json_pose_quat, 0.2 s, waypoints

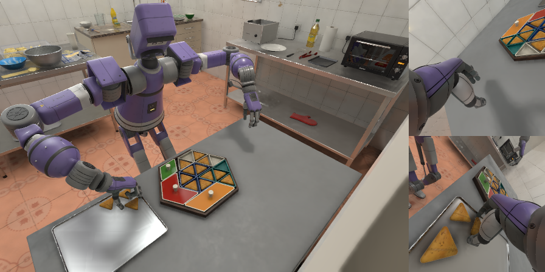R 403 -323 899, 23 0 -97, -1 100 0, 38, tips 15 10 124, 15 82 125, 6 44 74, -10 40 66. L 439 299 1008, 0 0 -100, -94 35 0, 50, tips 15 -15 125, 24 -79 126, 7 -79 125, -10 -40 66. Base. Camera 949 -449 1602, -58 53 -62, 66 75 2
{"right": {"position": [0.403, -0.323, 0.899], "rotation": [0.118, -0.004, 0.993, 0.000], "gripper": 0.038, "thumb": [0.015, 0.010, 0.124], "index": [0.015, 0.082, 0.125], "middle": [0.006, 0.044, 0.074], "ring": [-0.010, 0.040, 0.066]}, "left": {"position": [0.439, 0.299, 1.008], "rotation": [0.002, 0.570, -0.822, 0.001], "gripper": 0.050, "thumb": [0.015, -0.015, 0.125], "index": [0.024, -0.079, 0.126], "middle": [0.007, -0.079, 0.125], "ring": [-0.010, -0.040, 0.066]}, "base": [0.000, 0.000, 0.000]}

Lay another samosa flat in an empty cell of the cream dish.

{"right": {"position": [0.404, -0.322, 0.898], "gripper": 0.033, "thumb": [0.015, 0.014, 0.124], "index": [0.015, 0.077, 0.125], "middle": [0.006, 0.044, 0.073]}, "left": {"gripper": 0.049, "thumb": [0.015, -0.014, 0.125], "middle": [0.006, -0.079, 0.125]}}
